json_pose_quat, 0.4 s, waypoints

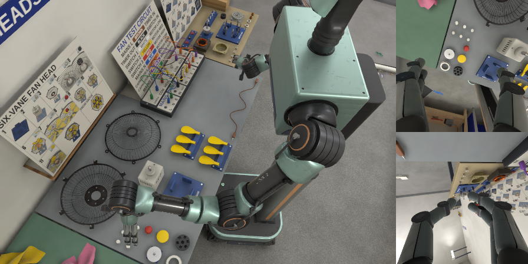R 134 -541 954, 6 -80 -59, 98 -5 17, 21, tips 0 -19 145, 12 18 147, -12 18 147. L 530 340 1080, 0 0 -100, 0 -100 0, 126, tips 0 75 145, 12 -74 147, -12 -74 147. Base. Camera 355 581 2070, -1 -51 -86, -100 -5 5
{"right": {"position": [0.134, -0.541, 0.954], "rotation": [0.361, 0.673, 0.586, -0.270], "gripper": 0.021, "thumb": [0.000, -0.019, 0.145], "index": [0.012, 0.018, 0.147], "middle": [-0.012, 0.018, 0.147]}, "left": {"position": [0.530, 0.340, 1.080], "rotation": [0.000, 1.000, 0.000, -0.001], "gripper": 0.126, "thumb": [0.000, 0.075, 0.145], "index": [0.012, -0.074, 0.147], "middle": [-0.012, -0.074, 0.147]}, "base": [0.000, 0.000, 0.000]}

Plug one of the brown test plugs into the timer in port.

{"right": {"position": [0.034, -0.527, 0.911], "rotation": [0.315, 0.818, 0.394, -0.276], "index": [0.012, 0.017, 0.146], "middle": [-0.012, 0.019, 0.146]}, "left": {"position": [0.530, 0.339, 1.080]}}
